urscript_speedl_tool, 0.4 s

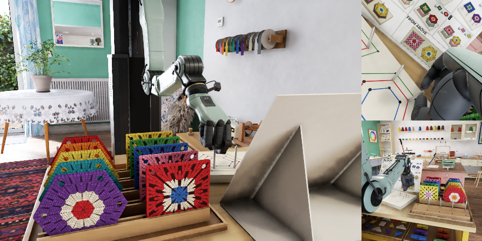R 95 232 684, 0 100 0, 43 0 -90, 4, tips 22 39 128, 24 73 131, 8 52 88, -13 48 78. Camera 304, 0 20 98, 100 -2 0

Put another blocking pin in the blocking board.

speedl(in_tool([-0.027, -0.041, -0.147, 0.01, 0.01, 0.04]), a=5)
rq_move(246)
set_thumb([0.000, 0.000, 0.000])
set_index([0.000, 0.000, 0.000])
set_middle([0.000, 0.000, 0.004])
set_ring([0.000, 0.000, 0.000])
